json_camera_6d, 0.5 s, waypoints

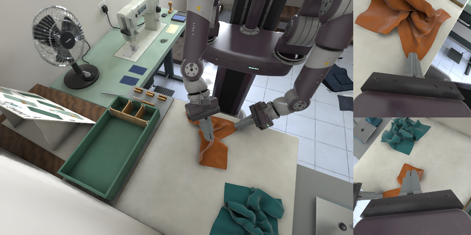R 106 60 576, 27 91 30, -93 33 -16, 2. L 258 35 725, -70 43 57, -6 -83 55, 0. Base. Camera 657, -4 -54 -84
{"right": {"position": [0.106, 0.060, 0.576], "rotation": [0.242, 0.240, -0.940, -0.932, 0.326, -0.157], "gripper": 0.002}, "left": {"position": [0.258, 0.035, 0.725], "rotation": [-0.715, -0.345, -0.608, -0.063, -0.835, 0.547], "gripper": 0.000}, "base": [0.000, 0.000, 0.000]}

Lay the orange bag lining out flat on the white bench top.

{"right": {"position": [0.009, 0.087, 0.555], "rotation": [0.197, 0.224, -0.954, -0.949, 0.287, -0.129], "gripper": 0.005}, "left": {"position": [0.258, 0.036, 0.729], "rotation": [-0.722, -0.338, -0.604, -0.062, -0.837, 0.544], "gripper": 0.000}, "base": [0.000, 0.000, 0.000]}
